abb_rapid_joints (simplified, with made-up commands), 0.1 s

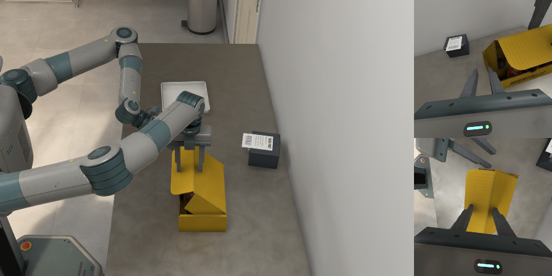R joints 115 10 -109 76 -63 83 -30, 661 -2 189, 1 0 -100, 100 1 1, 59. L joints 94 45 -104 132 28 -74 91, 657 149 110, 81 -16 -56, -19 -98 0, 30. Torso joints 638. Base. Camera 658 -1040 1316, 4 72 -69, 100 -1 4
T_ROB_R: MoveAbsJ [115.3,9.6,-109.1,76.0,-63.0,82.7,-30.0], v10, fine, tool0;
T_ROB_R: g_MoveTo 58.5;
T_ROB_L: MoveAbsJ [94.1,44.5,-103.6,132.1,27.8,-73.6,90.7], v10, fine, tool0;
T_ROB_L: g_MoveTo 29.8;
Set_torso [637.6];
Set_base [0.0,0.0,0.0];

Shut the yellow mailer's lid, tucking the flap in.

T_ROB_R: MoveAbsJ [116.7,11.5,-110.7,83.8,-69.2,76.1,-24.6], v400, fine, tool0;
T_ROB_R: g_MoveTo 58.4;
T_ROB_L: MoveAbsJ [92.0,43.6,-103.5,130.5,25.8,-72.8,90.8], v100, fine, tool0;
Set_base [-0.1,0.0,0.0];
